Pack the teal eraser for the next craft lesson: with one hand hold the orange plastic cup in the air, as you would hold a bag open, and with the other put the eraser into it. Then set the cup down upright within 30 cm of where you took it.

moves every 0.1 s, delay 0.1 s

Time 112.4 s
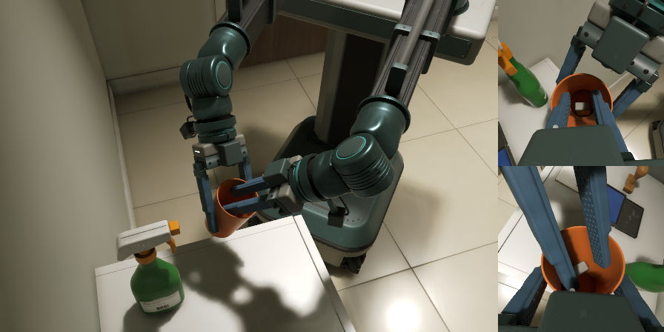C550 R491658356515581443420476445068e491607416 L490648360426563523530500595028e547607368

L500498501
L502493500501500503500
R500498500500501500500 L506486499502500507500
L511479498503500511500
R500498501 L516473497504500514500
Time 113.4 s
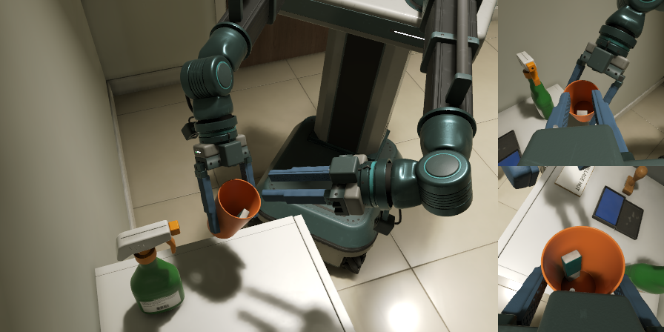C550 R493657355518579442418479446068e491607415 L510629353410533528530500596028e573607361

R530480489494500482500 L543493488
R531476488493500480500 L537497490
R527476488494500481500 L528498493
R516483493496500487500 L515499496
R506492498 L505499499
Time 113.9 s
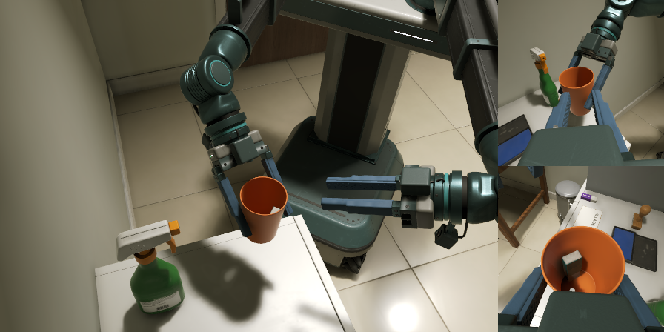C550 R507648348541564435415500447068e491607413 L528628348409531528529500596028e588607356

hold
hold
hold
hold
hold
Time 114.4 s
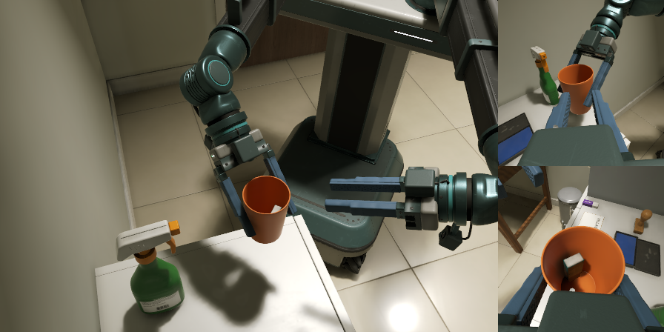C550 R507648348541563435415501447068e491607413 L528628348409532528530500596028e588607356

R500498501 L499498501
hold
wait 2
R500499502 L500499501
R500504502e499506500 L500504501e500506499
R500511501e499513499 L500511501e500513499
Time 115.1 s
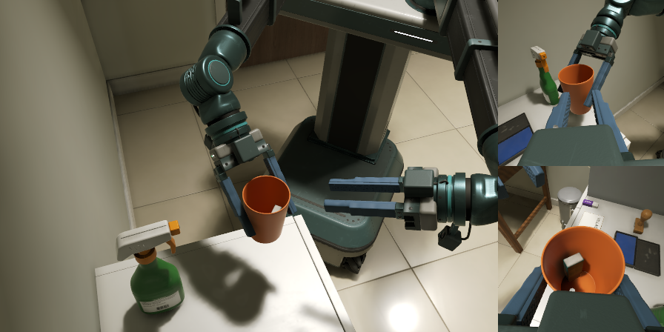C550 R507648349541563435415501447068e491608413 L527629348409532528530500596028e588608356

R500518500e499519498 L500518501e500519499
R500523501e500521497 L500523501e499521499
R500527501e501522497 L500526502e499522499
R500525501e500522497 L500525502e499522499
R500523501e500521498 L500523501e499521499
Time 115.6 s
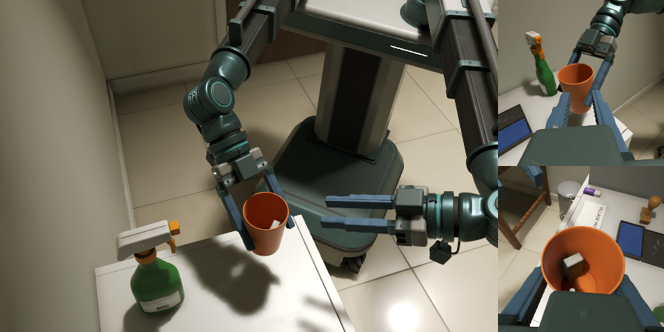C550 R507661348541565435415501447068e491620413 L527641348410533528530500596028e588620356

R500523501e500522499 L500522501e499522498
R500523501e500522499 L500522501501500502500e500522498
R500522501e500522499 L500522501e500522498
R500523501e500522499 L500523501e499522498
R500521501e499522500 L500521501e500522499
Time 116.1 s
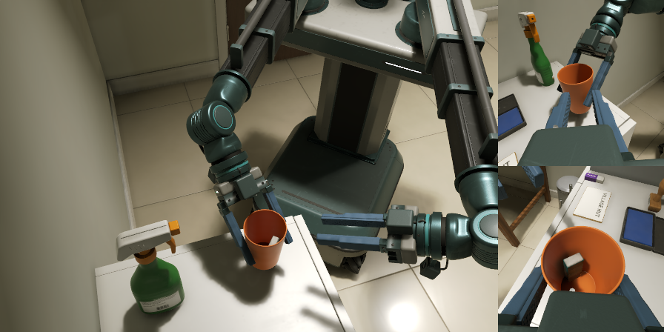C550 R507673348541564435415501447068e491633413 L527654348410533528530500596028e588633356

R500516501e498521502 L500515501e501521498
R500508501e499512501 L501507501e501512498
hold
L500498501
hold
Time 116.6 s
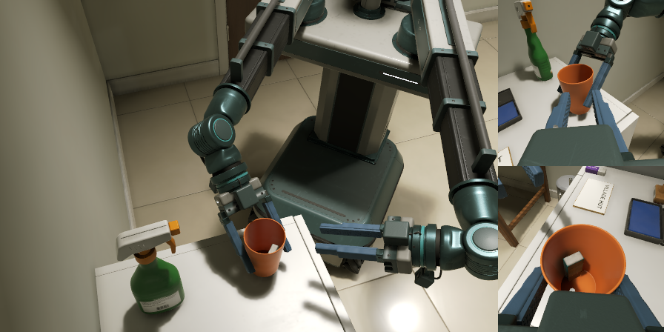C550 R507678348541563434415501447068e491638413 L527658348409531528530500596028e588638356

hold
R500498501500500500513
hold
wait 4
R499498503
R494498511
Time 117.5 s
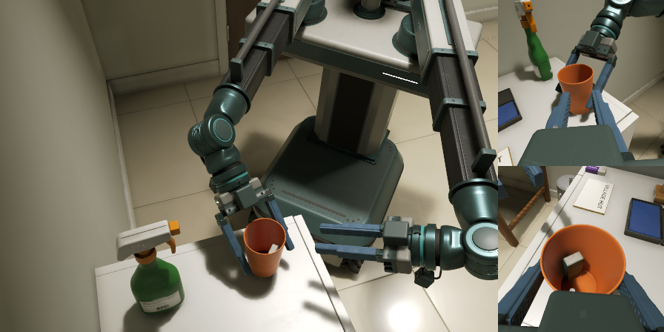C550 R507678348541563434415501447080e490638414 L527658348409531528530500596028e588638356

R488498520
R482498530
R478498536
R476498538
R476498539
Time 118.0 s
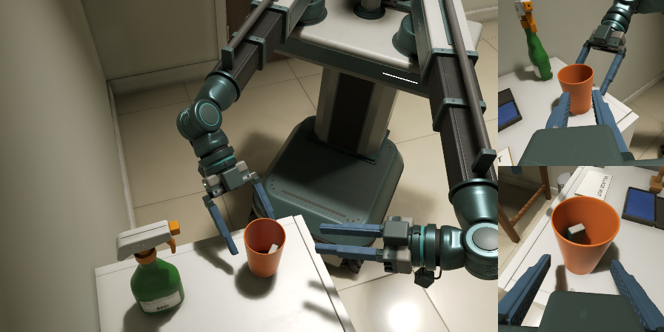C550 R498678362541563434415501447080e483638428 L527658348409531528530500596028e588638356

R476498538
R478499535
R487499521
hold
hold
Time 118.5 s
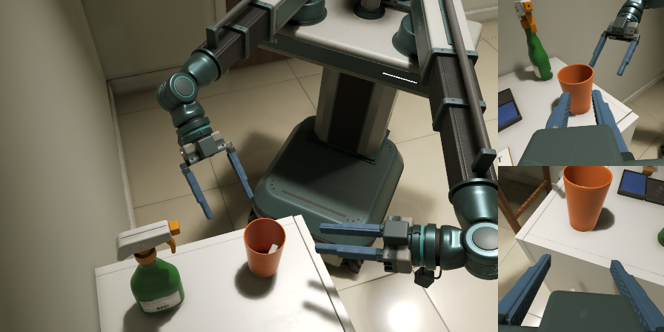C550 R488678378541563434415501447080e476638441 L527658348409531528530500596028e588638356

hold
hold
hold
hold
hold
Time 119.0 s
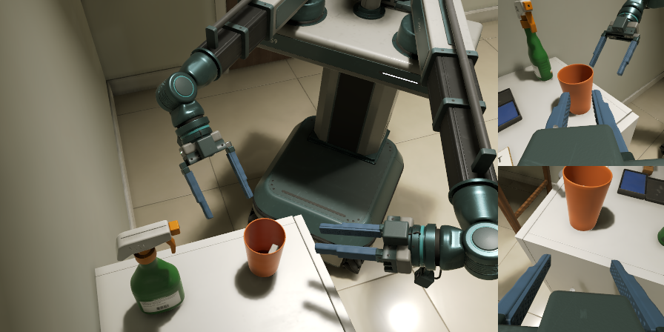C550 R488678378541563434415501447080e476638441 L527658348409531528530500596028e588638356

hold
hold
hold
hold
hold
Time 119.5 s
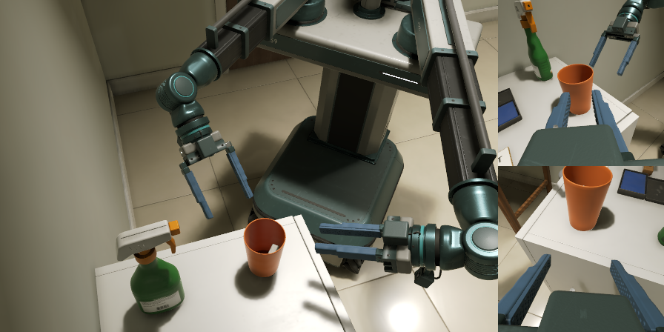C550 R488678378541563434415501447080e476638441 L527658348409531528530500596028e588638356

done
